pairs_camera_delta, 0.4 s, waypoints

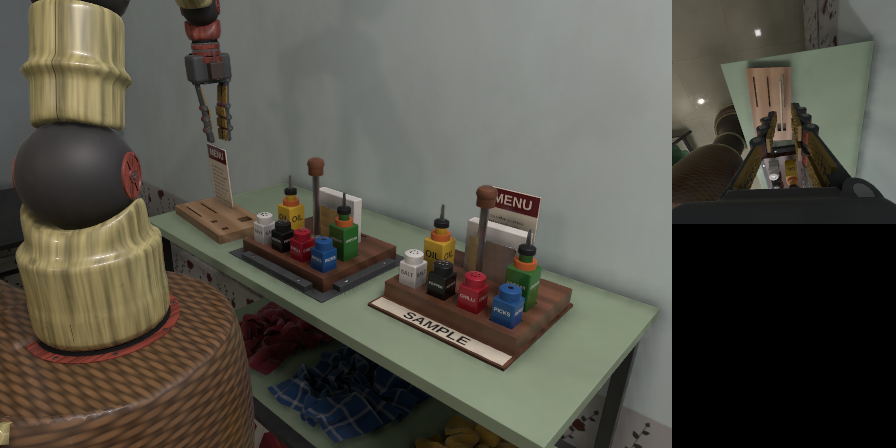R -284 -218 1228, 5 92 38, 78 -27 57, 23. Base. Camera 460, 1 -93 -37

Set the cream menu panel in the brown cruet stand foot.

position x=-4 y=+3 z=+6 rotation rx=+0.4 ry=+0.3 rz=+0.7 | base forward=+0 left=+0 turn_left=+0.0
